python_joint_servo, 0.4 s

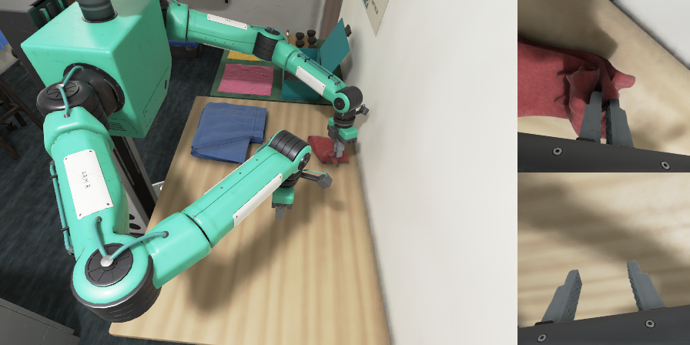R joints 89 57 -91 112 -91 88 -126, 538 -288 169, 0 1 -100, 0 -100 -1, 52. L joints 75 13 -82 59 78 -76 71, 744 34 60, 8 -16 -98, 43 -89 18, 6. Torso joints 637. Base. Camera 504 -701 804, -4 63 -77, 100 9 3
right.servo_j([1.554, 1.003, -1.594, 1.950, -1.591, 1.534, -2.196])
right.gripper.move(0.052)
left.servo_j([1.306, 0.225, -1.431, 1.036, 1.360, -1.327, 1.243])
left.gripper.move(0.006)
torso.move(0.637)
base.move(0.000, 0.000, 0.000)

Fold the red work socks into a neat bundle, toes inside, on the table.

right.servo_j([1.553, 1.003, -1.595, 1.950, -1.592, 1.533, -2.196])
left.servo_j([1.278, 0.334, -1.396, 1.170, 1.382, -1.241, 1.234])
